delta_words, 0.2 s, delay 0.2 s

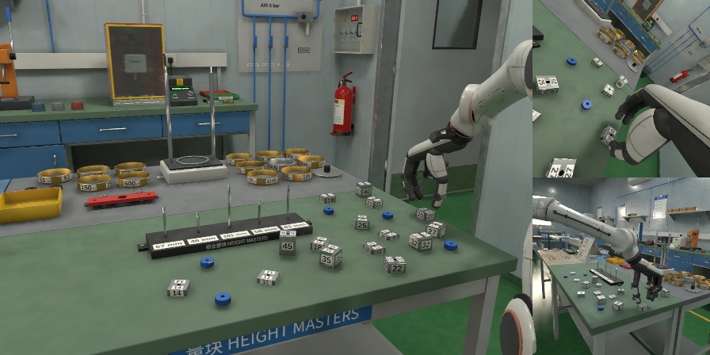R 421 384 1103, 9 100 4, -41 0 91, 50, tips 21 31 176, 34 102 178, 9 102 178, -14 57 94, -30 56 85. Base. Camera 1219, 0 29 96, 100 -1 0

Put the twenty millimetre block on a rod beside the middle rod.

R right 2 down 3 near 3 open 1t500500500i500499500m500500499l500500500
